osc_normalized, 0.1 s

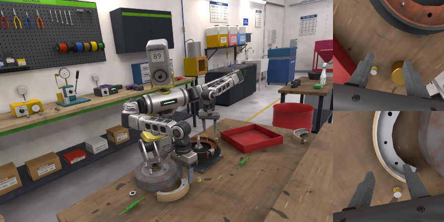R 595 -186 66, 0 0 -100, -98 -22 0, 48. L 342 132 108, 0 0 -100, -74 -67 0, 49. Base. Camera 1226 -518 567, -88 39 -28, 43 90 -10

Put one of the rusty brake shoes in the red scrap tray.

[0.019, -0.067, -0.018, 0.001, 0.001, -0.025, 0.00, 0.057, -0.113, 0.059, 0.002, 0.001, 0.159, 0.11, 0.000, 0.000, 0.000]
